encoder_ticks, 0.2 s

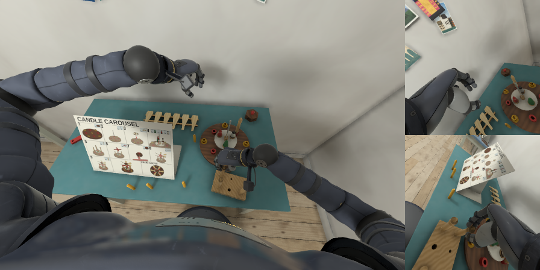R joints 23 39 -58 120 48 -60 -13, 346 -44 138, 0 0 -100, 26 97 0, 12, tips 15 31 124, 24 57 126, 6 59 125, -10 40 66, -22 39 59. L joints 77 52 -75 126 47 -64 56, 520 100 397, 21 -15 -97, -88 40 -25, 30, tips 15 -24 125, 24 -69 126, 6 -69 126, -10 -40 66, -21 -39 59. Torso joints 816. Base. Camera 118 11 753, 52 8 -85, 15 -99 0
2307,2493,1385,3416,2592,1365,1896,12,15,31,124,24,57,126,6,59,125,-10,40,66,-22,39,59,2923,2637,1200,3485,2587,1324,2684,30,15,-24,125,24,-69,126,6,-69,126,-10,-40,66,-21,-39,59,816,0,0,2048

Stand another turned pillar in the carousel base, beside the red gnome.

2307,2493,1385,3415,2592,1365,1895,0,15,34,123,24,55,125,6,58,125,-10,40,63,-21,39,56,2923,2636,1200,3485,2587,1324,2684,31,15,-23,125,24,-69,126,6,-69,126,-10,-40,66,-21,-39,59,816,0,0,2048
